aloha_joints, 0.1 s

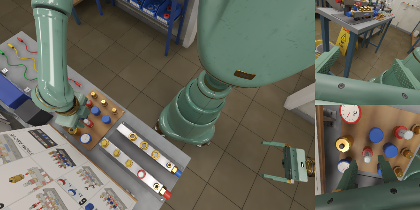R joints 42 69 -72 82 95 -69 -61, 375 -495 83, 1 0 -100, -100 -7 -1, 43. L joints 7 30 -19 58 147 -98 92, 326 215 54, 7 -97 -21, -99 -8 6, 110. Torso joints 488. Base. Camera 485 -210 673, -38 -5 -92, -26 96 6
[0.117, 0.532, -0.336, 1.007, 2.567, -1.719, 1.612, 1.00, 0.734, 1.203, -1.248, 1.423, 1.658, -1.209, -1.068, 0.39, 0.488, 0.000, 0.000, 0.000]

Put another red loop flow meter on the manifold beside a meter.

[0.117, 0.531, -0.336, 1.007, 2.567, -1.719, 1.612, 1.00, 0.723, 1.183, -1.250, 1.393, 1.648, -1.189, -1.083, 0.39, 0.488, 0.000, 0.000, 0.000]
